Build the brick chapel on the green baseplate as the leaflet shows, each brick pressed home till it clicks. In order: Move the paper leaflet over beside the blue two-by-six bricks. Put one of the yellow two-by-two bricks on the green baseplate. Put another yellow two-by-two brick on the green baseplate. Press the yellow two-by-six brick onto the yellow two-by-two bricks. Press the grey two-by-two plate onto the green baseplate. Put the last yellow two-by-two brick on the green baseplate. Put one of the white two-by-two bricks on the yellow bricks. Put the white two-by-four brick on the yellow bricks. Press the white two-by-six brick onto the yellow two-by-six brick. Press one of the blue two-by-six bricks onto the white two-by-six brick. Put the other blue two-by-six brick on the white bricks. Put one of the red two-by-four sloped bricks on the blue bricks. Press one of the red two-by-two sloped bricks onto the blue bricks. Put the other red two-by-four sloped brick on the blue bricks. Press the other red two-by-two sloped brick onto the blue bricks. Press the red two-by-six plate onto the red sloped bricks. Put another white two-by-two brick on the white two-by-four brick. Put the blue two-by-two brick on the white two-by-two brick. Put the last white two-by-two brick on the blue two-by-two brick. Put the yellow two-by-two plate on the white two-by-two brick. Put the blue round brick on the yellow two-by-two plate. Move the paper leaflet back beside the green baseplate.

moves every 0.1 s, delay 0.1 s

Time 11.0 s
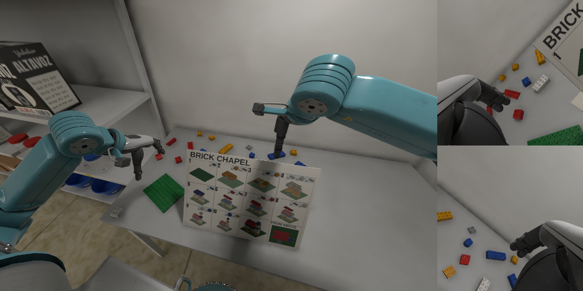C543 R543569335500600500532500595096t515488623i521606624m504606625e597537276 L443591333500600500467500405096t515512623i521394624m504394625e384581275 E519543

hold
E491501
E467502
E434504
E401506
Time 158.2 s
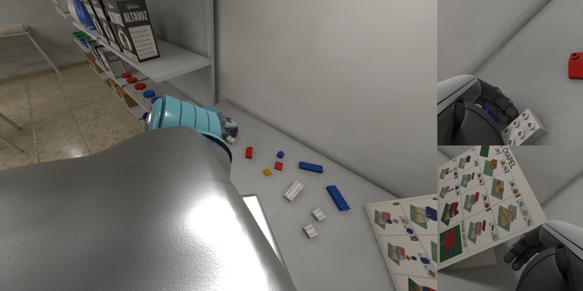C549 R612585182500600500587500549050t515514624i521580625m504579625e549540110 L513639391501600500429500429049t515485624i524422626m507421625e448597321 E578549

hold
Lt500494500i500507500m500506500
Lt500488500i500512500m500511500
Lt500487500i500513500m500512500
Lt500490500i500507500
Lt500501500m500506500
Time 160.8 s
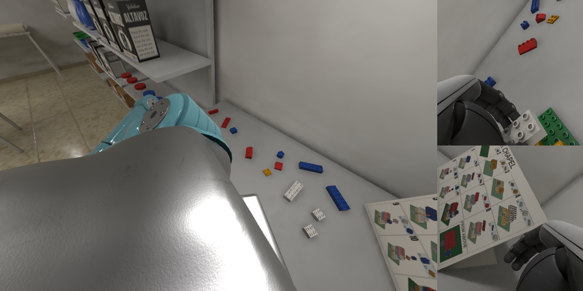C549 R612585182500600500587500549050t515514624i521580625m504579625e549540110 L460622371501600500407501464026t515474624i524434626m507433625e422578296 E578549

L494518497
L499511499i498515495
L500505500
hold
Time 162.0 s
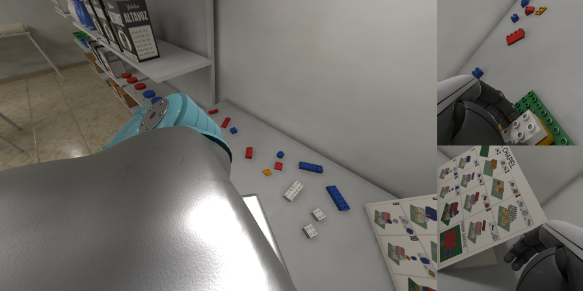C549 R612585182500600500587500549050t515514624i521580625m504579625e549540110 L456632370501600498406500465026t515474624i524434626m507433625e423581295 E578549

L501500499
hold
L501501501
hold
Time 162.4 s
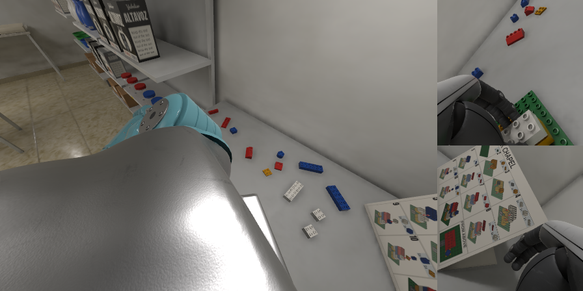C549 R612585182500600500587500549050t515514624i521580625m504579625e549540110 L456632370501600498406500465026t515474624i524434626m507433625e423581295 E578549

L500501502
L499501501
L498501500
L498501499
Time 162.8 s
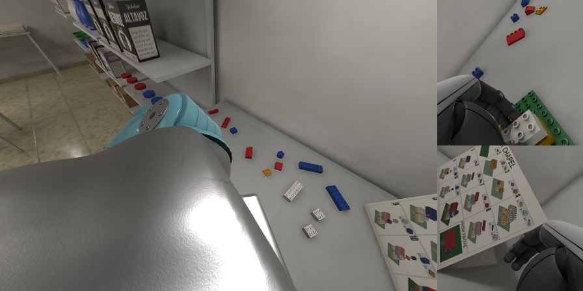C549 R612585182500600500587500549050t515514624i521580625m504579625e549540110 L456632370501600498406500465026t515474624i524434626m507433625e423581296 E578549

hold
L500501499
L501501500
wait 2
L500503500t504468488i497518494m499514495
L500505500t504466487m499515494
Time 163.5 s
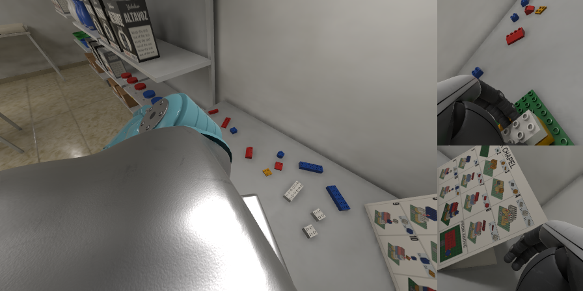C549 R612585182500600500587500549050t515514624i521580625m504579625e549540110 L456632370501600498406500465025t515474624i524434626m507433625e423581295 E578549

L500507500t504466486i498519493
L500509500i498519493
L500511500
L499512499
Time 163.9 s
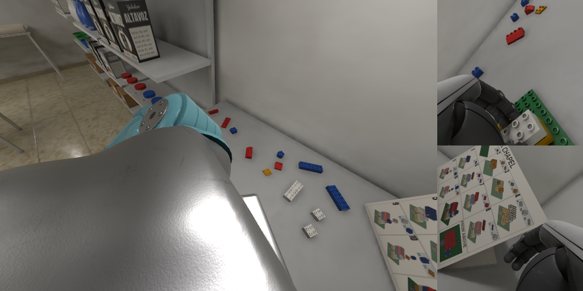C549 R612586182500600500587500549050t515514624i521580625m504579625e549540110 L456633370501600499406501465025t515474624i524435625m507434624e424581296 E578549

L499514499
L499514499
hold
hold
L499510500
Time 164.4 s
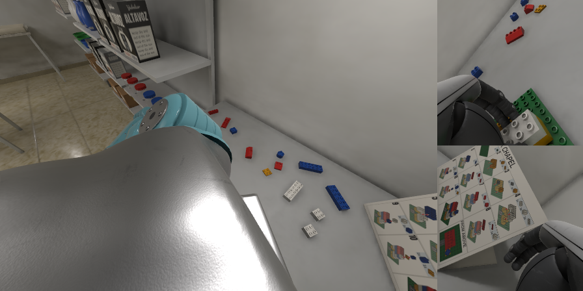C549 R612586182500600500587500549050t515514624i521580625m504579625e549540110 L456634370501600499406501465025t514474624i524435625m507434624e424582296 E578549

L499506500
L500503500
L500501500
L500500500
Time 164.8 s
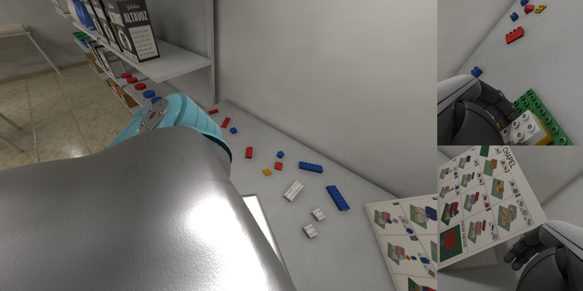C549 R612585182500600500587500549050t515514624i521580625m504579625e549540110 L456633370501600498406500465025t514475624i524435625m507434624e424581296 E578549

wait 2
Lt502482495i499509497m499508497
Lt500501500i500501500m500501500
Li500499500m500499500
Lt500501500i500499500m500498500
L500500500t500501500i500498500m500498500
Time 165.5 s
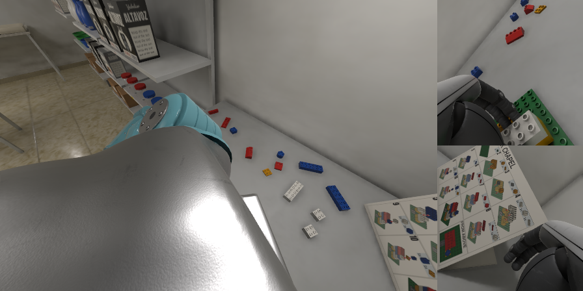C549 R612585182500600500587500549050t515514624i521580625m504579625e549540110 L456633370501600498406500465030t514477624i524433625m507432625e424581295 E578549

Lt500502500i500497500m500497500
Lt501508500i500491500m500492500
Lt501506500m500493500
hold
Lt500501500
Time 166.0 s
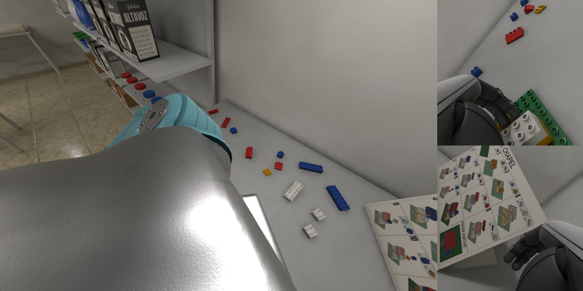C549 R612585182500600500587500549050t515514624i521580625m504579625e549540110 L456633370501600498406500465042t515483624i524425625m507425625e424581295 E578549

hold
Lt500499500
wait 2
L500497500
L500492500
L503484499500501500500
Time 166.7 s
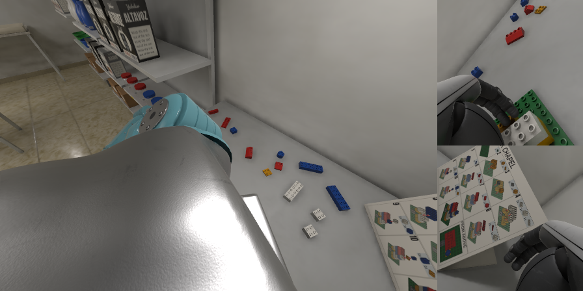C549 R612585182500600500587500549050t515514624i521580625m504579625e549540110 L456632370501600498406500465044t515483624i524424625m507424625e424581295 E578549

L509476496500503500500e497495500
L521475490500506500500
L536480484500510500500
L546488480500514500500
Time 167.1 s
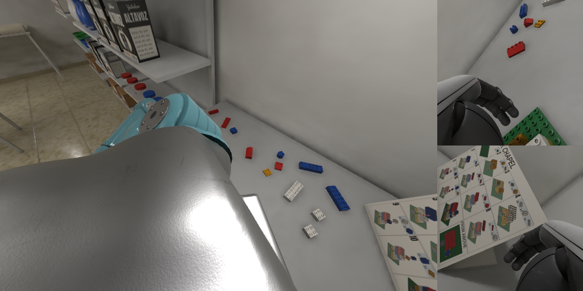C549 R612586182500600500587500549050t515514624i521580625m504579625e549540110 L463623367500600498404500471044t515483624i524424625m507424625e423579295 E578549

L550494478500515499500
L550498477500515499500
L550499477500515500500
L550500477500515500500
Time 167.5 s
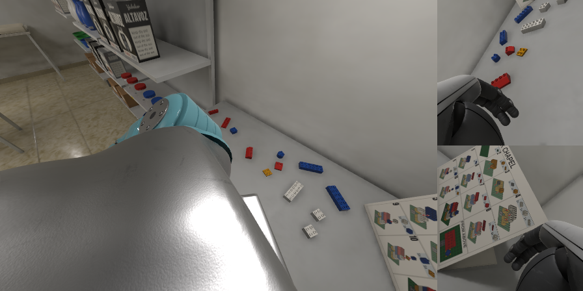C549 R612586182500600500587500549050t515514624i521580625m504579625e549540110 L484621358500600499400500493044t515483624i524424625m507424625e424581298 E578549

L551500478500515499500
L551499478500515499500
L550499478500515499500
L550500477500515499500
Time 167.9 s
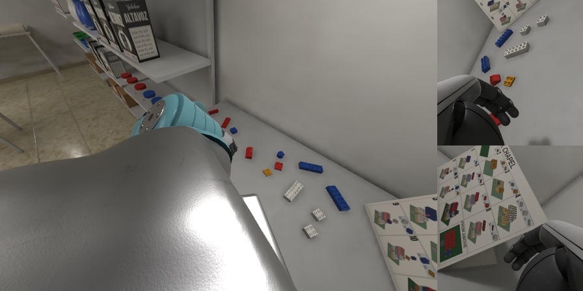C549 R612586182500600500587500549050t515514624i521580625m504579625e549540110 L505621348500600499401500515044t515483624i524424625m507424625e428585308 E578549

L550500477500515500500
L550499478500514500500e534513536
L550499478500514499500
L551499477500515499500
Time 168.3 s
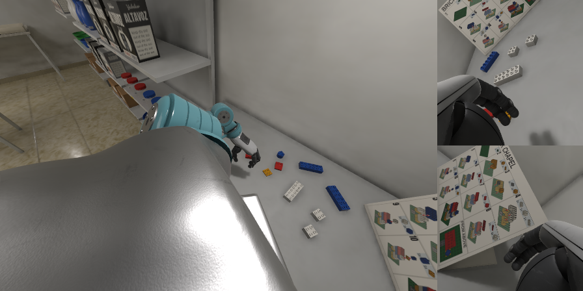C549 R612586182500600500587500549050t515514624i521580625m504579625e549540110 L527621338499600499407500536044t515483624i524424625m507424625e440589324 E578549

L550499477500515499500
L550500478500515499500
L551500478500515499500e555505524
L551500478500515499500e559506516
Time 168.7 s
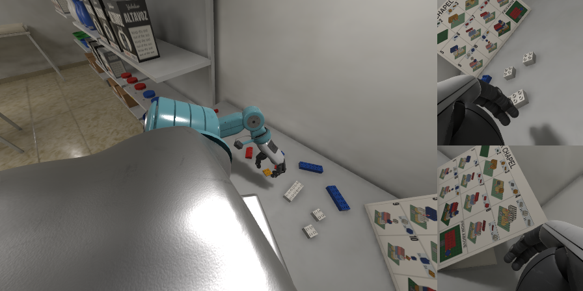C549 R612585182500600500587500549050t515514624i521580625m504579625e549540110 L548621329499600500417499556044t515483624i524424625m507424625e459592338 E578549

L551502477499514499500e560506508
L547505479499513499500e556506501
L541509481500512499500e547506494
L530512486500509499500
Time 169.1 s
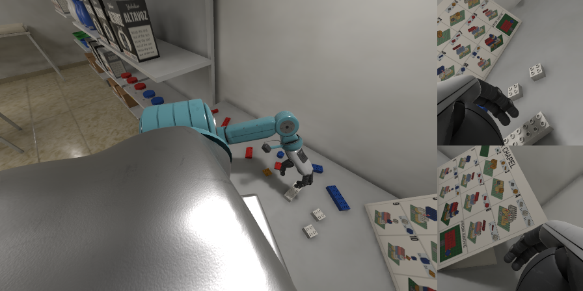C549 R612585182500600500587500549050t515514624i521580625m504579625e549540110 L570623319499600500431499573044t515483624i524424625m507424625e489594342 E578549

L517513492499505499500
L507511497499502499500
L502506498
hold
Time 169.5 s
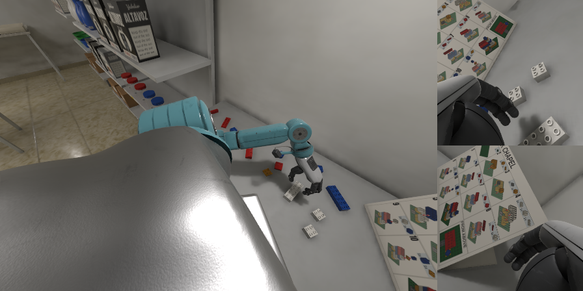C549 R612585182500600500587500549050t515514624i521580625m504579625e549540110 L575627317500600499435500576044t515483624i524424625m507424625e494595340 E578549

hold
hold
L500505502t500503500i500497500m500497500
L501511503501500500500
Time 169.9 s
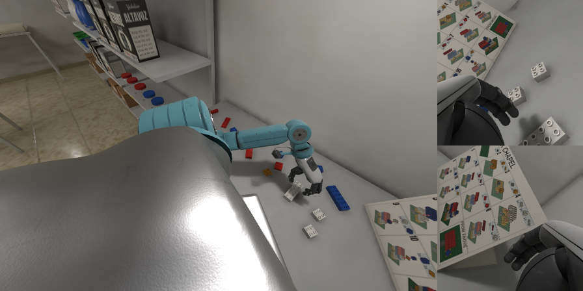C549 R612585182500600500587500549050t515514624i521580625m504579625e549540110 L575628317500600499435500576045t515483624i524423625m507423625e493596340 E578549

L501517502
L501521501
L501521501
L500518500
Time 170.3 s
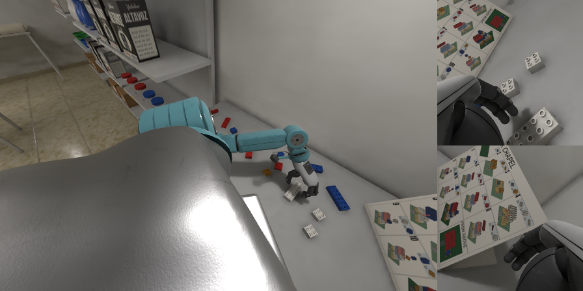C549 R612585182500600500587500549050t515514624i521580625m504579625e549540110 L576635318500600500435500576049t515485624i524421625m507421625e493597339 E578549

L500512500
L500506500
hold
hold
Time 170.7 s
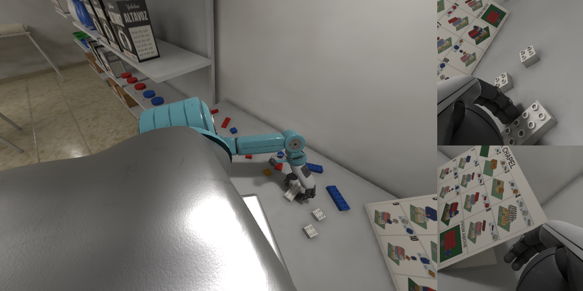C549 R612585182500600500587500549050t515514624i521580625m504579625e549540110 L576639318500600500435500576049t515485624i524421625m507421625e492598338 E578549

hold
Lt500494500i500506500m500505500
Lt500488500i500511500m500511500
Lt500488500i500512500m500511500
Lt500490500m500511500
Lt500498500i499506500m500504500
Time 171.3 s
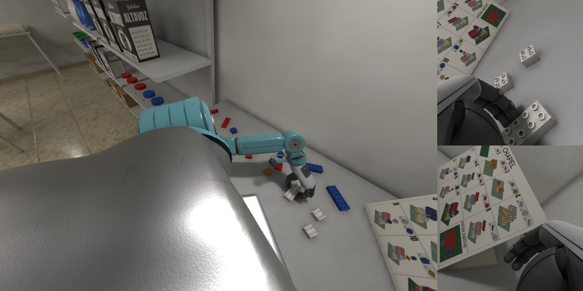C549 R612585182500600500587500549050t515514624i521580625m504579625e549540110 L576639318500600500435500576031t515476624i524430626m507430625e492598338 E578549

Lt501496499i499504499m500502499
Lt502482494i498509497m499507496
Lt503468488i498515495m499513494
L500497500t504466487i498516494m499515494
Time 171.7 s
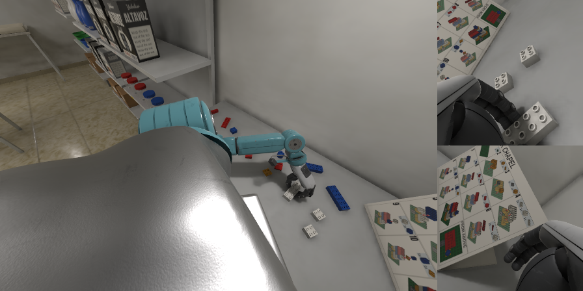C549 R612585182500600500587500549050t515514624i521580625m504579625e549540110 L576639318500600500435500576027t515475624i524433625m506433625e492598338 E578549

L500490500i498518494m499516494
L499480501
L497470502500499500500t504467487
L488465506500496500500
